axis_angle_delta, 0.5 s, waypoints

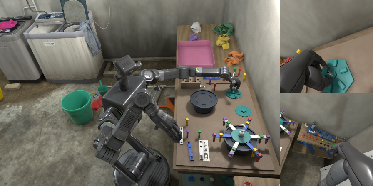R 433 -258 501, 0 0 -100, 100 0 0, 96, tips 15 -12 123, 21 106 124, 4 106 125, -13 107 122, -28 104 102. L 565 661 61, 0 0 -100, -69 -73 0, 12, tips 15 -27 125, 15 -66 125, 6 -44 74, -10 -40 66, -21 -39 60. Base. Camera 749 -856 1352, -44 61 -66, 86 50 -12

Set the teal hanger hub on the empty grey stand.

right position: 0.0 0.0 0.0; rotation: 0.92 0.40 -0.06 0.1
left position: 0.0 0.0 -0.7; gripper: 0.7; thumb: 0.0 -0.7 0.0; index: 0.0 0.4 0.1; middle: 0.0 0.0 0.0; ring: 0.0 0.0 0.0; little: 0.0 0.0 0.0
base: 0.0 0.0 0.0
